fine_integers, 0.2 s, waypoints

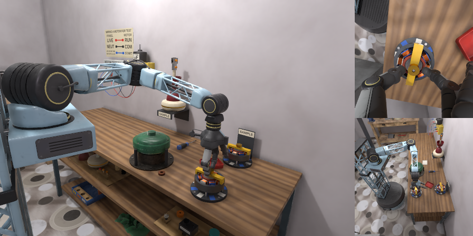R 623 -165 116, 0 -1 -100, 91 42 -1, 41, tips 0 -33 175, 30 124 157, 0 31 178, -30 125 157. Base. Camera 13 -741 583, 57 77 -29, 81 -59 3
62269,-16523,11627,16911,26460,-162,4096,0,-3338,17540,3034,12429,15711,0,3088,17822,-3035,12484,15674,0,0,0

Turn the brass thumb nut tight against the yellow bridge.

62296,-16550,11255,11869,29048,-152,2929,0,-2577,17598,3034,12388,15769,0,2638,17822,-3034,12474,15733,3,0,7
